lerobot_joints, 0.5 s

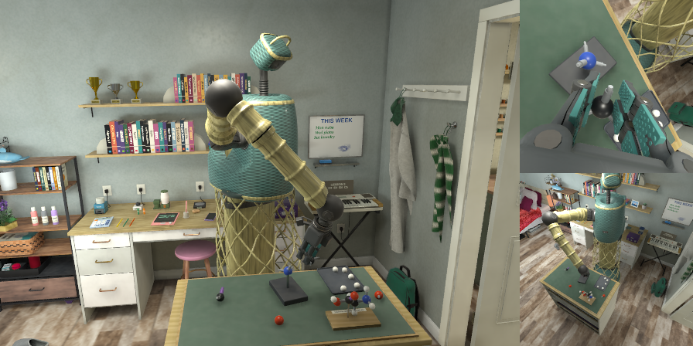R joints 115 22 34 105 134 61 22, 608 -131 170, -45 -6 -89, -38 92 13, 30. Torso joints 812. Camera 1572 -811 769, -86 44 -25, 46 89 -1
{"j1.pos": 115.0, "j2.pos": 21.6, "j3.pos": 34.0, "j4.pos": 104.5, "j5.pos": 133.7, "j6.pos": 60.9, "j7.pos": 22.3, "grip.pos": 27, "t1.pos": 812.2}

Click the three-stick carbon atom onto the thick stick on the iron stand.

{"j1.pos": 116.2, "j2.pos": 24.7, "j3.pos": 29.9, "j4.pos": 102.4, "j5.pos": 142.7, "j6.pos": 64.6, "j7.pos": 32.2, "grip.pos": 0, "t1.pos": 813.0}
